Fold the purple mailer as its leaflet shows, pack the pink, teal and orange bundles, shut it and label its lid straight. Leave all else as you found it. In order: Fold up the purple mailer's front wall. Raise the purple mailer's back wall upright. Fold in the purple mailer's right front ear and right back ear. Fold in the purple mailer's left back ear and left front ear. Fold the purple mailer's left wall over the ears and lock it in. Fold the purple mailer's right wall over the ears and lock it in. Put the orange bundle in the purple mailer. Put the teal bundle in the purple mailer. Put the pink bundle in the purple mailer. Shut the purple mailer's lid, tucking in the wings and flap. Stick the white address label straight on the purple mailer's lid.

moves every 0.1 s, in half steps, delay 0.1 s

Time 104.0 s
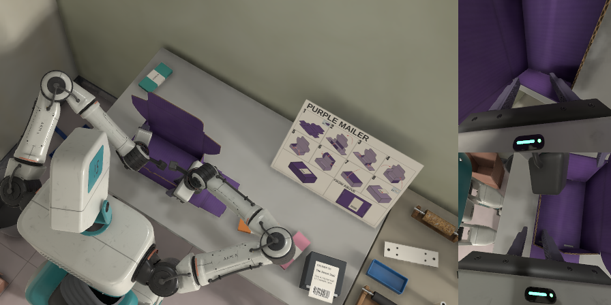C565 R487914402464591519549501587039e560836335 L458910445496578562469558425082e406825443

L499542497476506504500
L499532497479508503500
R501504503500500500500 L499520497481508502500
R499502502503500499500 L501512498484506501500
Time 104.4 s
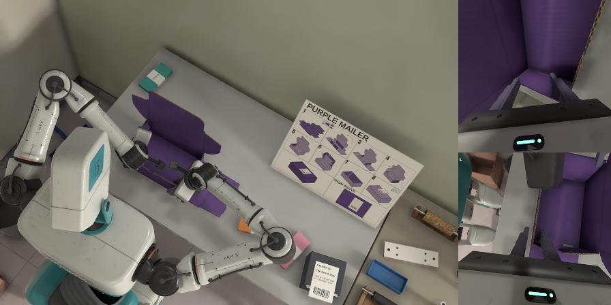C565 R487914403464591519549501587020e560836335 L458910445498579561467557425081e404825443

R500502500504500497500 L501510498
R501502503505500498500
hold
R501502503504500497500 L501512498493502501500
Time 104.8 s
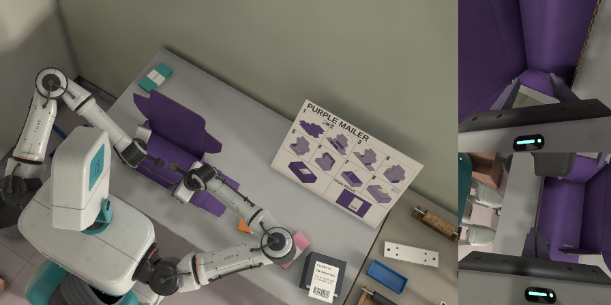C565 R487915402465591521549499587003e560836334 L458910445499581558465555424080e402824444

L498516499
L501518498
L499524497490500502500
L499530497
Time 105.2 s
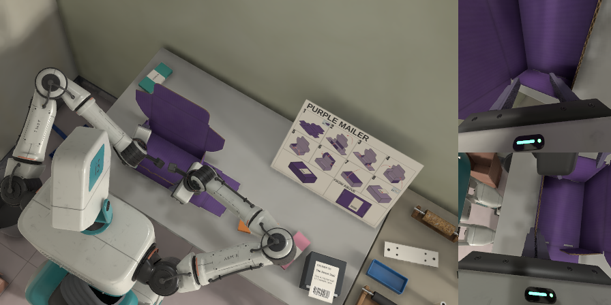C565 R487914402465591522549498587003e560835334 L458910445499581559465555424081e402825444

L499536497
L499542497488502503500
R500502504 L499546497
L499548497483500503500
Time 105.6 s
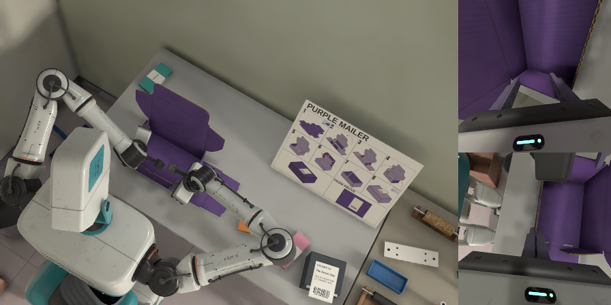C565 R487914402466591522549498587003e560835334 L458910445499580560465556425081e402825444

L499550497480500504500
L497552496
L497552496478500505500
hold
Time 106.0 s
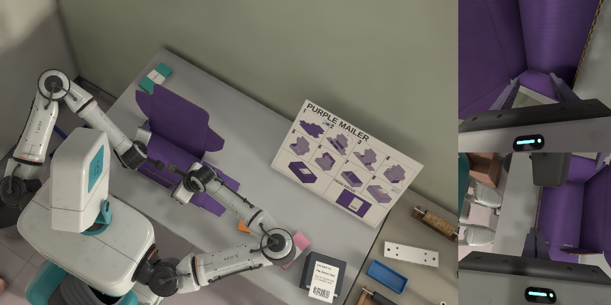C565 R487914402466591522549498587003e560835334 L458911445499579561466557426082e403825444

hold
hold
R500502504500500500511
hold
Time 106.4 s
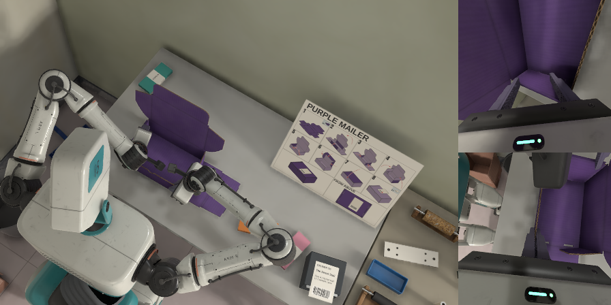C565 R487914402466591522550498587003e560835334 L458911445499579561466557425082e404826444

hold
hold
R504500502
R510476498
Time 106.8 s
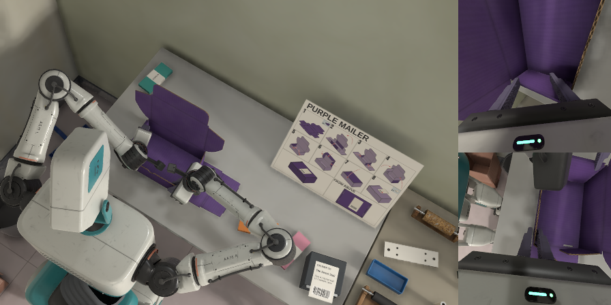C565 R487914402466591522549497587014e560835334 L458911445499579561466557425082e404826444

R518450495497500501500
R529446496496500503500
R540454500498502504500
R561470507502502505500e506510452
